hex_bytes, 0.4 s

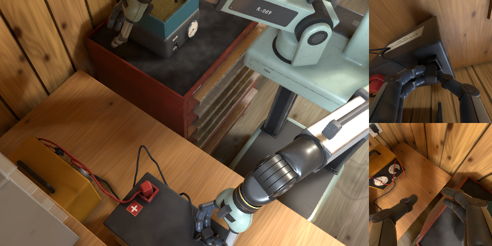R -195 706 707, -57 82 -7, -12 0 99, 50, tips 0 -34 145, 12 33 147, -12 33 147. L 51 803 186, -45 87 -21, 42 -1 -91, 18, tips 0 18 145, 12 -18 146, -12 -17 146. Camera 1030, 0 86 51, 100 0 0

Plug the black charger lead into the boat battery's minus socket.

8008008008008008009A08008008008008008008008008008038037F680B7FB811D918008E985280073083F80073E83C
